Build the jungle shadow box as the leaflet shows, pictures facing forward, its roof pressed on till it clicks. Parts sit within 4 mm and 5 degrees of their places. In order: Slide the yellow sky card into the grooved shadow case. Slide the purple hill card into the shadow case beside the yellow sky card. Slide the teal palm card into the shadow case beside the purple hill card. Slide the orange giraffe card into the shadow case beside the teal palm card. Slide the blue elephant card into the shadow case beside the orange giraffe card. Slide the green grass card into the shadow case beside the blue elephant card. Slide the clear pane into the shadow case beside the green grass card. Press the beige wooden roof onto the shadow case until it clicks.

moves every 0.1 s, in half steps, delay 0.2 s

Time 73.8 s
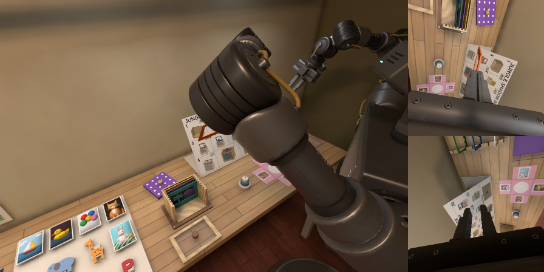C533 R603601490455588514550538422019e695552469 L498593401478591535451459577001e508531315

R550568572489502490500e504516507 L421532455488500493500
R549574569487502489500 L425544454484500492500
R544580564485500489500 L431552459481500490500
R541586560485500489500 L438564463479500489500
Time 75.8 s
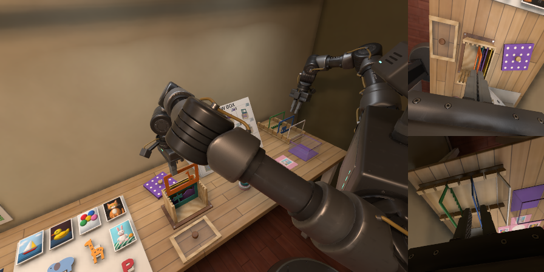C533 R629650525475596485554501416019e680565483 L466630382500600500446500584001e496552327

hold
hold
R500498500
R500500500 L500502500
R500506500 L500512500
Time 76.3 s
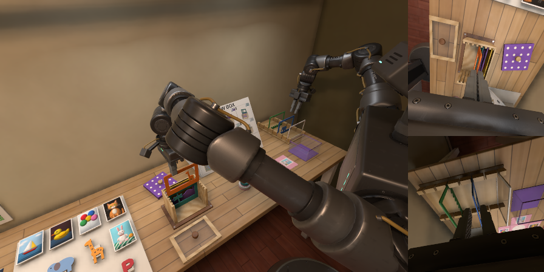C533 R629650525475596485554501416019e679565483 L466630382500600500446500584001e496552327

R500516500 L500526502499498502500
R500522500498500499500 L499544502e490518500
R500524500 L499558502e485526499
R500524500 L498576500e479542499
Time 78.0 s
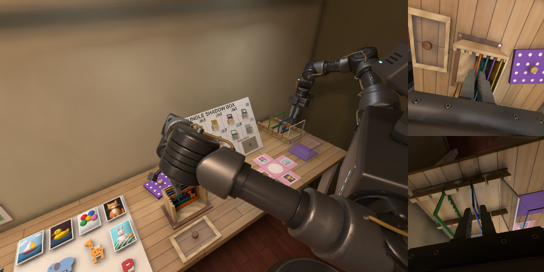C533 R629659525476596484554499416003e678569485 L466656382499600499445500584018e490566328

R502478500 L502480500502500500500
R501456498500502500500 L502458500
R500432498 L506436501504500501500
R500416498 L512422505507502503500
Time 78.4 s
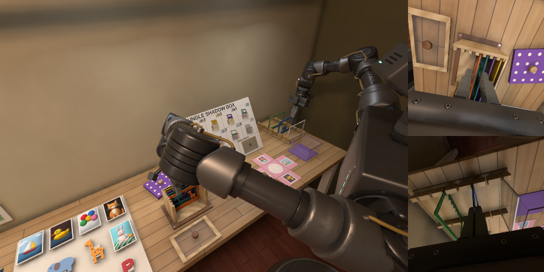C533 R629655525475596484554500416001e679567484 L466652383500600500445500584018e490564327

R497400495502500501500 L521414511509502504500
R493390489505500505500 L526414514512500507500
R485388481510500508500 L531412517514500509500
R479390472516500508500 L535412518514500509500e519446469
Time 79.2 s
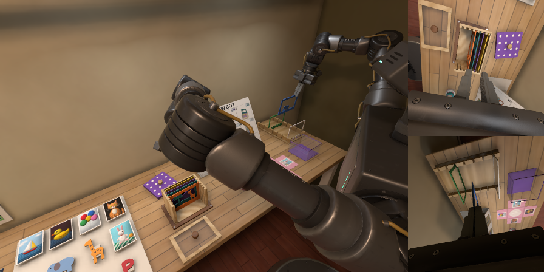C533 R623617518467594497553515416001e689551472 L476620388490598516447482583018e497544316

R447426430520500514500 L550426527514500509500
R441436426517498512500 L554430530514502509500
R438450420515498511500 L561436531512502507500
R437462416512500507500 L566442534512500507500
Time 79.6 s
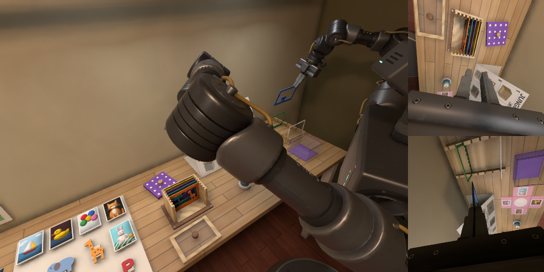C533 R614600505459590511550533420001e696549466 L485604393484595526448470580018e502536313

R434474413510500506500 L570450535510500506500
R431484409506500507500 L574458536510500506500
R429490408505498505500 L577466537509500504500
R429494408505498503500 L580472541507500504500e542474529
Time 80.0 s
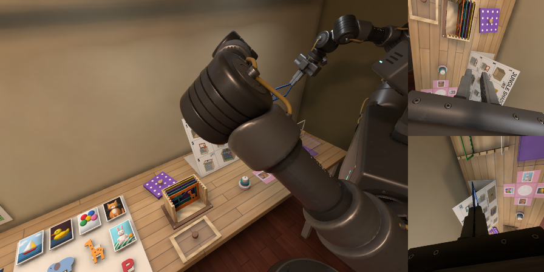C533 R601593488454587519548542423001e693541462 L499592400479592533450461578018e509530316

R429498408503500503500 L581478540507500503500e545474535
R428498406503500505500 L583482540505500503500
R431498407503498505500e429440470 L583484538505502503500
R431498407503498503500e417452481 L583484540505502503500
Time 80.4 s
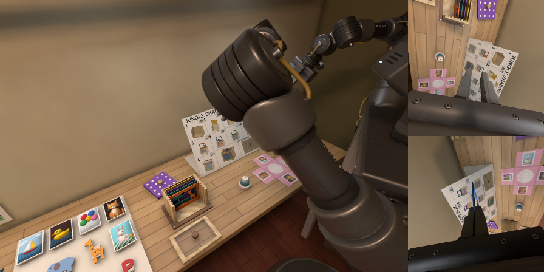C533 R586592469452585523547547425001e681529457 L516587408476590538451455575018e518525323

R432498411503500503500e408466495 L583484538507500503500
R435496417505500503500e403476500 L583486540507500503500
R444498429503498503500e415482498 L584488542505500503500
R461498448e436488497 L578494543505500503500
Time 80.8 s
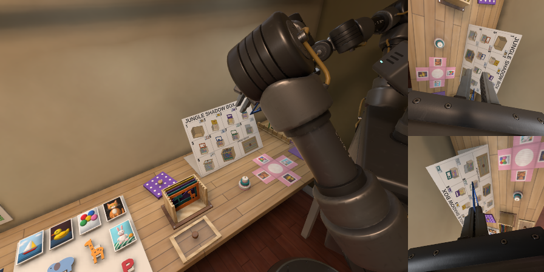C533 R573591451450583526545551427001e663520453 L533584416474587541453452574018e528522331

R479498472500500502500e465494498 L567508548505500503500
R494500491e486498501 L551524550
L529534543502500501500
R498500500 L509532531
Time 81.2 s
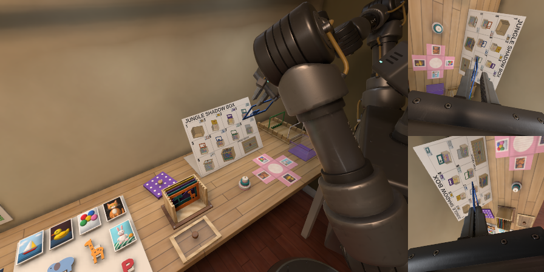C533 R566590442449581527545552428001e654518453 L547584425472586544454448572018e539522341

L499520515
R499498496500498500500
hold
R502500500
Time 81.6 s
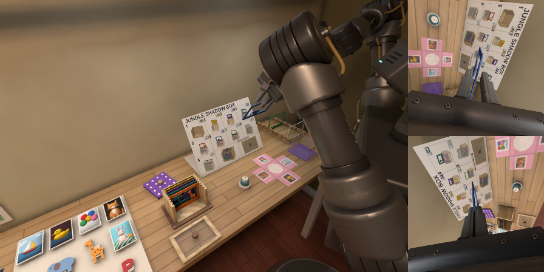C533 R566591442449581527545552428001e654518453 L550589431472585544454448572018e540524346

hold
L498500500500500500482
hold
hold
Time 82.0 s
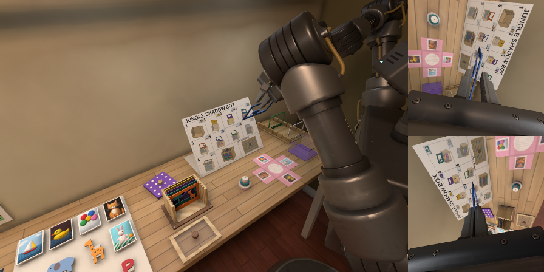C533 R566591442448581526546552428001e655518453 L550589431472585544454448572018e540524346

hold
hold
hold
hold
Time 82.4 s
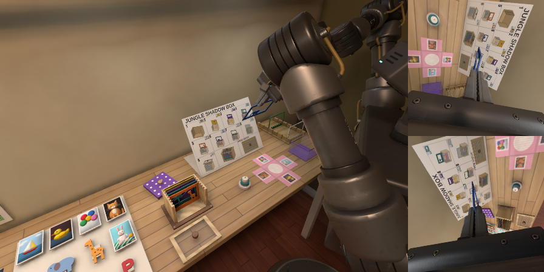C533 R566591442448581526546552428001e655518453 L550589431472585544454447572001e540524346

hold
R500500500500502500517
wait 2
L500500498500500500500
hold
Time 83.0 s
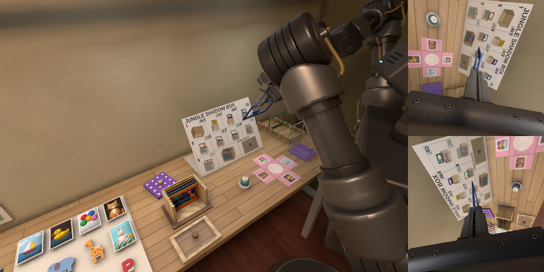C533 R566591442448581527545552428017e654518453 L550589431472585544454447572001e540524346

hold
R512490499 L490500494
R533474502 L474500484498500499500
R550472521 L454502470
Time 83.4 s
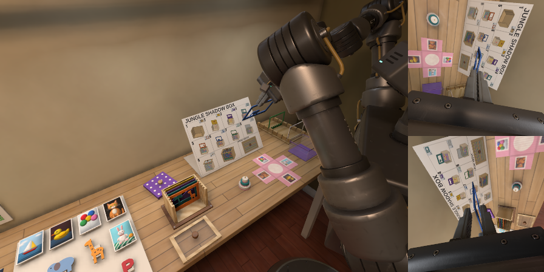C533 R567590442449582527545552428018e655518453 L549589430472585544454447572001e539524345

R560484552498500499500 L437502459497500497500
R558502581495500497500 L425504454495500497500
R550516599493500496500e564576563 L417504452495500497500e442504446
R543524605493500496500e552580562 L417504452495500497500e445504443
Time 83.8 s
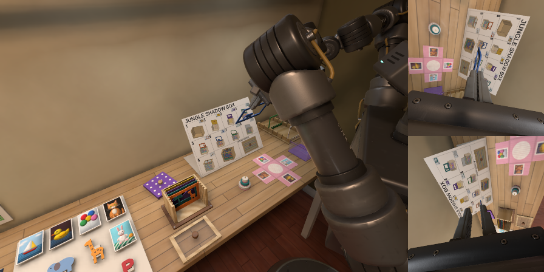C533 R578587451449582525546551427018e671526458 L537590423474587543453450573001e529525338

R543526605495500495500e545578553 L416504448495500497500e447508443
R545526602495500495500e542570539 L418504448493500497500e450510446
R545526602495500495500e540556523 L418504448493500497500e453512448
R543526603495502495500e538540512 L416502448495500497500e457512447
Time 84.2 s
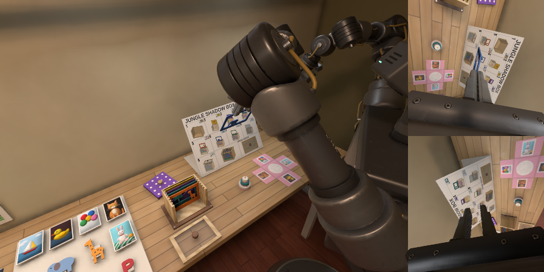C533 R587592472451585520548545425018e681542469 L520591413475588540453453575001e518527326

R543528603495502495500e530532507 L418504450495500497500
R543534603495502495500e521534511 L416506448495500495500
R542542601494500493500e514522507 L418510448493500496500
R543550597492500494500e504520509 L418516450491500496500
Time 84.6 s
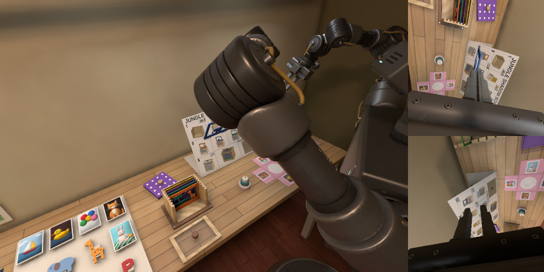C533 R596598493454587516549540422018e687550472 L503592402478590536452457576001e509529316

R543556593490502492500 L421524451490498494500
R541566587488502491500 L423532452488498493500
R538574581488502491500 L426542456486500491500
R536582574487500489500 L431554459481500490500
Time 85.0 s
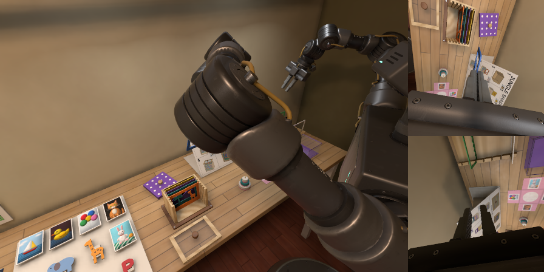C533 R604609511458591509551531420018e687555475 L487596392482594530449465579001e503534309

R535586568485500489500 L440566463478500487500e489518523
R534590564485500487500 L449576467476500485500e497516538
R533594560483502488500 L456580471476498485500
R532592556483500490500 L466582477476498487500
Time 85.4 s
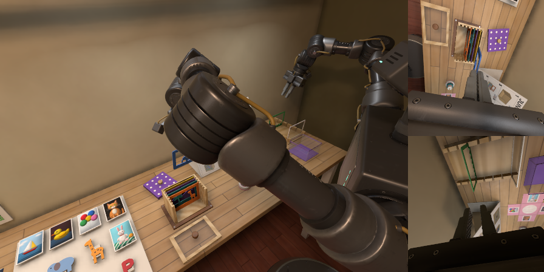C533 R611627525466594498553518417018e679558480 L474609384491598516447482583001e500538313

R531590554483500490500 L471582480479500489500
R526578547488500491500 L481572488486500491500
R521564536490500492500 L490558492490500494500
R516540523495500495500 L497538495
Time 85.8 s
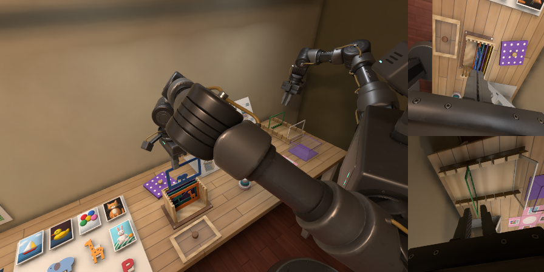C533 R617645536473595487554504416018e664563487 L468625380500600502446498584001e497547323

R509516510
L501502498
R500498498500500500500
hold
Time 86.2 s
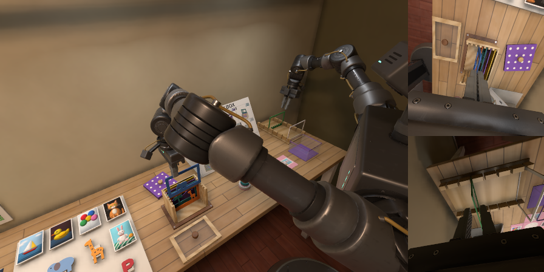C533 R619650540475596484554500416018e659566489 L468630380501600500446500584001e496550324

hold
R498506500 L498510500500498502500
R500510500 L500518500
R500516500 L500528500
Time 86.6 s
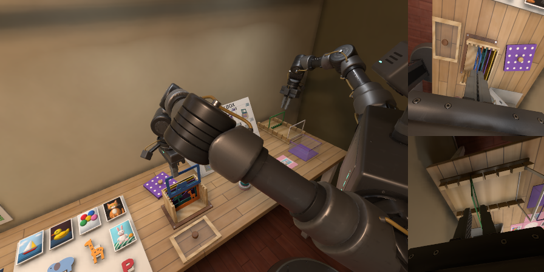C533 R619651540475596484554500416018e658566489 L468631380500600500446500584001e496550324

R500520500 L500536500
R498522500 L500550500
R498520500 L500564500
R498518500 L500572500e484536504
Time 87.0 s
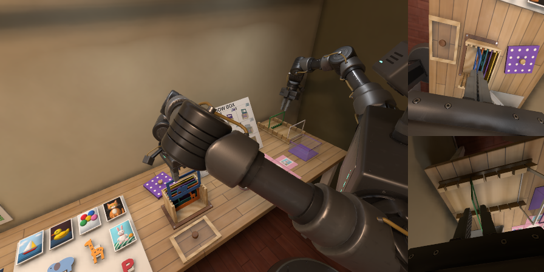C533 R619655540475596484554500416018e658569490 L468638380500600500445500584001e493554324

R498516500 L500572500
R498514500 L500562500
R500512500 L500548500
R500508500 L500528500
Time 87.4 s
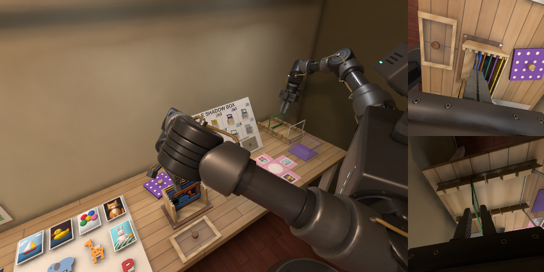C533 R619658540475596484554500416018e658571490 L468652380500600500446500584001e490562325

hold
hold
hold
hold
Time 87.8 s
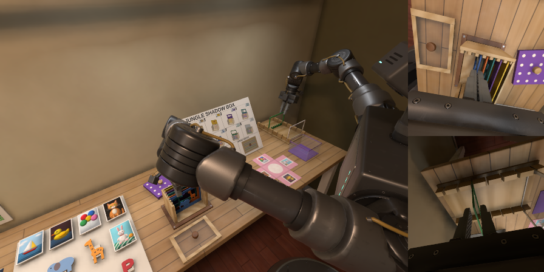C533 R619659540475596484554500416018e658571491 L468656380500600500446500584001e489564325

hold
R500500500500500500482 L498500500500498500517
hold
hold
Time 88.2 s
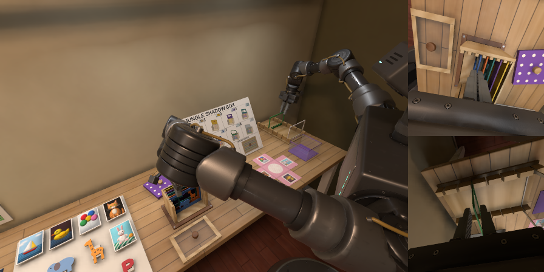C533 R619659540475596484554500416018e658571491 L468656380500600500445500584001e489564325

L500500500
hold
hold
R500488500 L502488500
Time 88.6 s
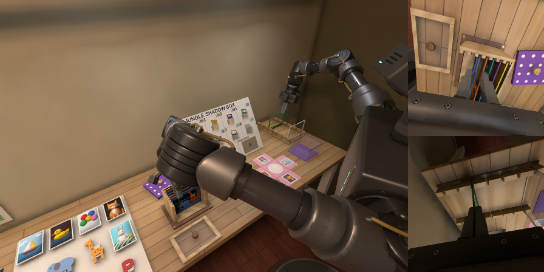C533 R619659540475596484554500416001e658571491 L468656380500600500445500583018e489564325

R500468498 L502470500
R500444498 L504446501500500502500
R501428498 L509428504503500503500
R499412496 L518418508507500504500
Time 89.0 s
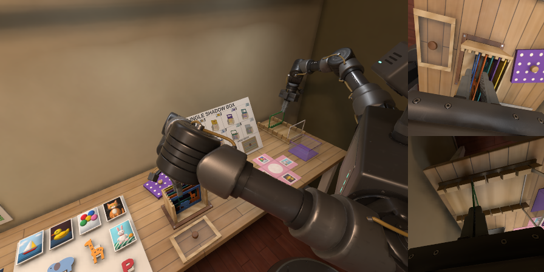C533 R619653540475595484554500416001e658568490 L468650380499600500445500583018e490561324

R496400493502500501500 L524414513512500505500
R492392485507500504500 L529414518514500509500
R488392474512500507500 L531414519514500509500
R482394465515500511500 L536414520514500509500
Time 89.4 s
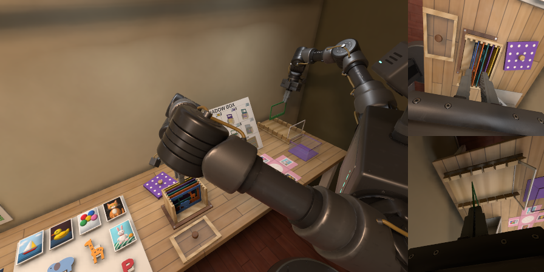C533 R618634539474595486554503416001e659557485 L472633383495600507445491583018e493551319

R475402457519500512500 L536414522514502509500
R469408448522500513500e582480466 L539416524515502511500
R465414440522500513500 L541418525515500511500
R463420433520500514500 L546422528514500509500
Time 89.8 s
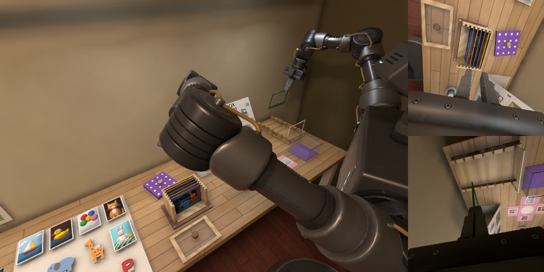C533 R613614530466594499553518417001e673549477 L480616387488598518447479582018e498542314

R460430425517500512500 L550428529514500507500
R454440420515500511500 L555434532512500507500
R451452413514500509500 L562440535512500507500
R450462409512500507500 L566448538512502507500e538464514
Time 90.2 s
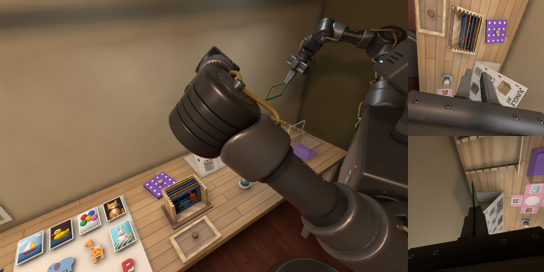C533 R605599515458590512550534420001e685548472 L490601393482595527448467579018e503534312

R449474405508500506500 L571454541510502506500
R448484403505498505500 L573460540510500506500
R448492403505498505500 L576470542507500504500
R446496402 L578476543507500504500
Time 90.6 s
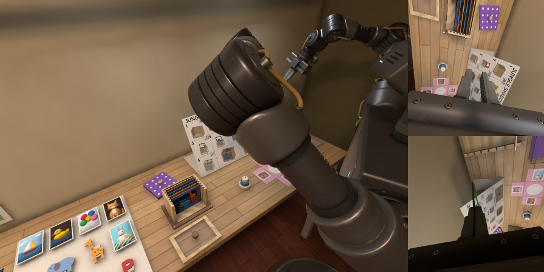C533 R595593496454587519548542423001e686544468 L504591401477591534451459577018e511528316

R446498402503500503500 L580482543507500503500
R446498402503500503500 L582484542507500503500
R445496398503498503500 L582484542505502503500e553480543
R445496400503498503500 L582484542505502503500e557482542
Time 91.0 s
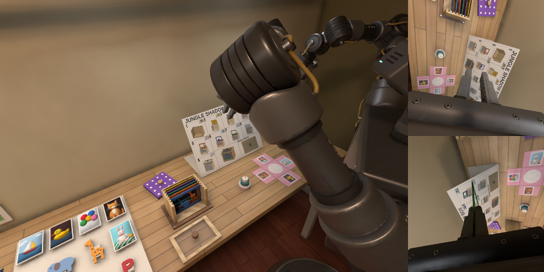C533 R584592476452585522547547425001e680535464 L521587410475589538452454575018e520524324

R445498400503500503500 L582486544505500503500e559484541
R446498404503500503500e429450468 L580488543505500503500
R447498406503498503500e420466482 L579490545505500503500
R453500416502498501500e421480494 L571500547507500503500
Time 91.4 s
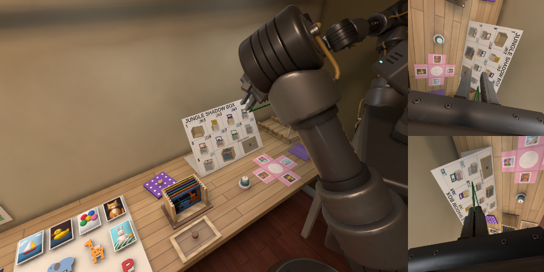C533 R573591456450583525545550426001e668523456 L537584419473587541453451573018e532521333

R464500435e431486496 L558518552505500503500
R476498458500500502500e454492497 L536530547
R487500480 L517534537
R497500495 L503526522
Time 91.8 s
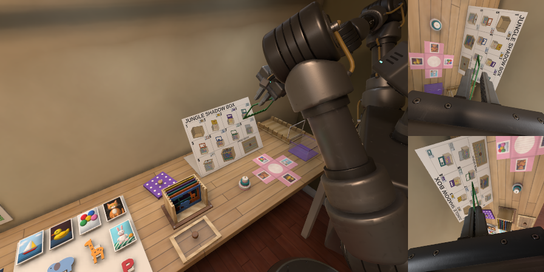C533 R566591443449582527545552428001e654519454 L549586429471585543454448572018e542522343

L500514508
hold
hold
hold
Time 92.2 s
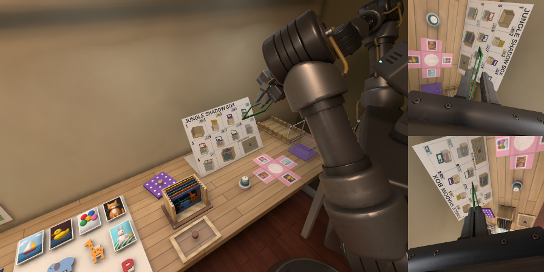C533 R565591442448581526545552428001e653519454 L550590432471585543454448572018e542524346

L500500500502500500482
hold
L498500500500500500500
hold
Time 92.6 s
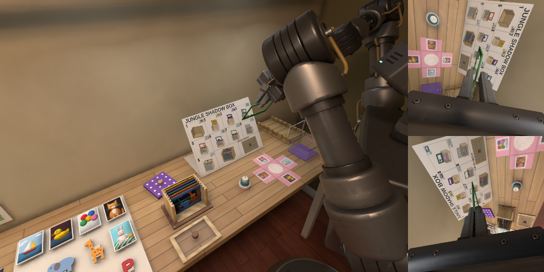C533 R566591442448581526545552428001e654519454 L550590432471585544454447571002e542524346

hold
hold
R500500500500500500517
L500500498
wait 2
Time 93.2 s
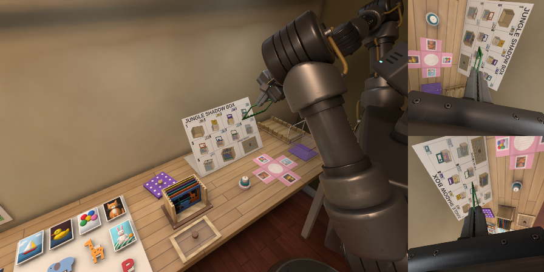C533 R565591442448581526545552428018e653519455 L550590432471585544454448572001e542524346

hold
hold
R512490499 L490500492
R533476500 L471500480498500499500
R557472513500500498500 L449502465
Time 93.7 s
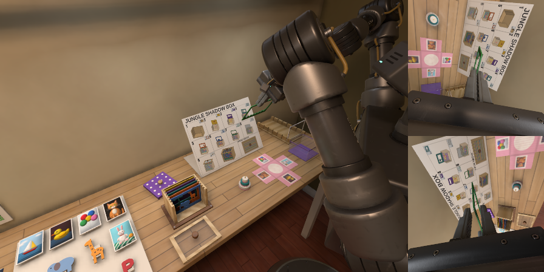C533 R566590442448581526545552428018e655519454 L549590431471585544454448572001e541524346

R574484536497498497500 L431502453495500497500
R580502559e592564548 L419502445495500497500
R578518576495500495500 L415504444495500497500
R576528585492502494500 L412506443495500497500
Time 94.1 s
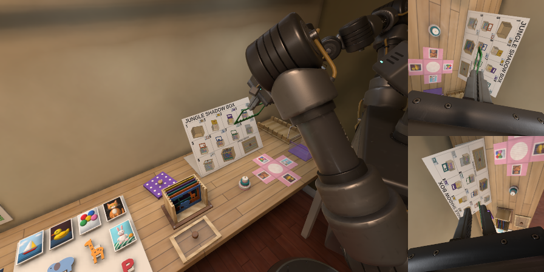C533 R580587449449582525546551427018e671527459 L536590422473587542453450573001e530524338

R573530583492500494500 L412504441493500496500e444506437
R573530581495500495500e577578523 L413504438e452506435
R575532583495500495500e577566504 L413504438495500497500
R575534583492502494500e571558496 L413504438493500497500
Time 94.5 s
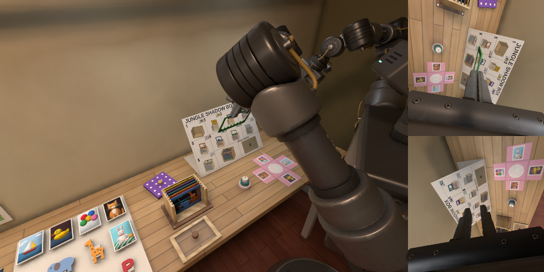C533 R595593466452585520548545425018e687544468 L518591411475589538452454575001e518526325

R573542581490502492500e559556496 L411504439493500496500
R570554578490502492500e550548492 L410512441493500496500
R567560573489500490500e541536490 L412518443491498496500
R566568569489500490500e532522486 L417526444488498493500
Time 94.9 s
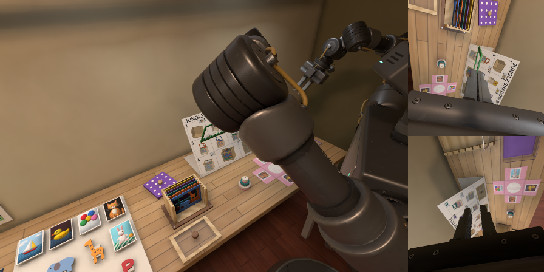C533 R609601482455588514550538422018e700556468 L500593398478591535451459577001e509529312

R562574563487502489500e523502482 L421536445486500491500
R559582558485502489500e512498489 L426550448483500490500
R556588555485502487500 L431562451481498488500
R553594551485500487500 L439574459476498485500
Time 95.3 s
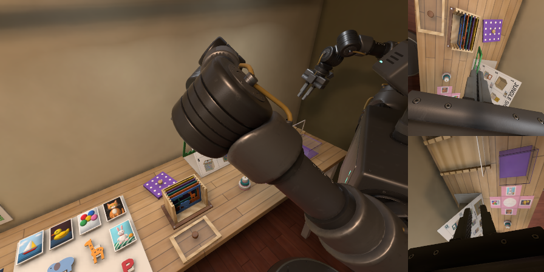C533 R622616494461592505552526419018e705560465 L484600387483595525449470580001e503534307

R548598546483500488500 L449584467474500484500
R547598542483502488500 L461590472474500484500
R544594539483502488500 L470590478476500487500
R538580532485500489500e468520530 L479580482483500490500
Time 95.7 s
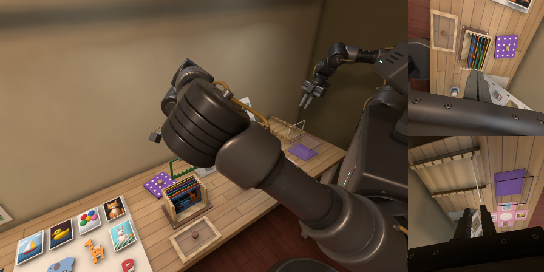C533 R632636504469595493554511416018e703566471 L473617379495600508446490584001e498542314

R531564526489500490500e470502521 L487564489490498494500
R521542518494500493500e477494514 L495542495
Re489494505 L499518496498500500500
R504502501
